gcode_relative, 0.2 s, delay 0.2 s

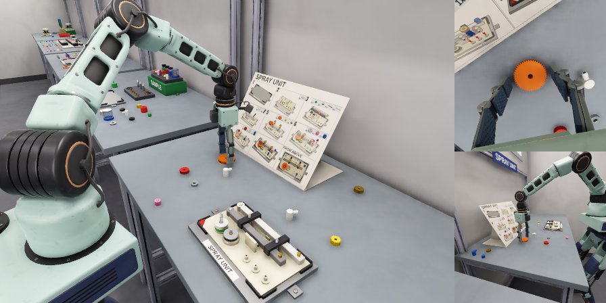R 604 139 29, -1 -1 -100, -49 -87 1, 75. Base. Camera -78 -480 525, 66 59 -47, 66 -75 -1

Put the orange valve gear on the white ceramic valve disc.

G91 G1 X0.4 Y-0.1 Z-0.4 A0.0 B0.0 C0.0 S35.2
